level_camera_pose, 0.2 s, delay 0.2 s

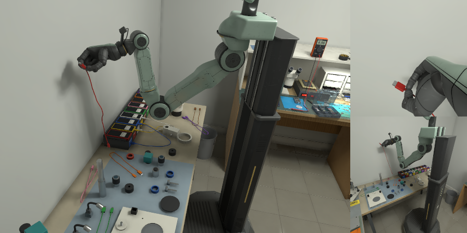R -334 404 989, -38 50 -78, -90 0 44, 0, tips 22 45 129, 25 62 131, 8 53 80, -13 50 71. Base. Camera 1745, 3 52 86, 100 -6 0
R416601497462550422410500544000t500500500i500500500m500500500r500500500 B500500500

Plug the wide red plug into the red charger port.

R416600497t501504498i501496497
